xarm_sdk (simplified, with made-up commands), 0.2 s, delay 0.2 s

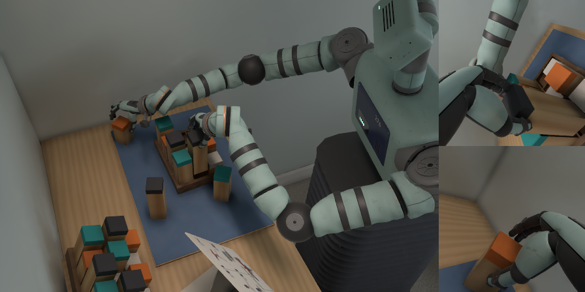R 759 -352 87, 38 -3 -93, 70 -64 31, 62, tips 12 2 105, 17 77 105, 3 77 106. L 539 -144 199, 30 -5 -95, -23 97 -12, 39, tips 12 -13 104, 18 -64 105, 3 -65 105. Base. Camera 641 716 1144, -12 -65 -75, -98 18 1
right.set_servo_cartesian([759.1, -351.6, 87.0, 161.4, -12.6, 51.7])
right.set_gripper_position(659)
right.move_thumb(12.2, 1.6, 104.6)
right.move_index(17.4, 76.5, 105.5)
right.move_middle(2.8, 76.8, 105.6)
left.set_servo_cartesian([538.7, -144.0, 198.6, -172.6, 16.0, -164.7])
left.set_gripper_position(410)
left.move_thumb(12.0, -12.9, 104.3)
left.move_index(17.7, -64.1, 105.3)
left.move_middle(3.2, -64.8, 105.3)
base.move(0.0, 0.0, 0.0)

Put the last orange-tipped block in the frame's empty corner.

right.set_servo_cartesian([759.2, -351.2, 81.6, 161.5, -12.6, 51.7])
right.set_gripper_position(664)
right.move_thumb(12.3, 1.4, 104.6)
right.move_index(17.3, 76.7, 105.5)
right.move_middle(2.9, 77.2, 105.6)
left.set_servo_cartesian([538.8, -143.6, 182.3, -172.7, 15.9, -164.8])
left.set_gripper_position(257)
left.move_thumb(13.9, -42.4, 96.2)
left.move_index(17.5, -45.2, 100.5)
left.move_middle(4.1, -52.7, 101.7)
base.move(0.0, -0.1, 0.0)
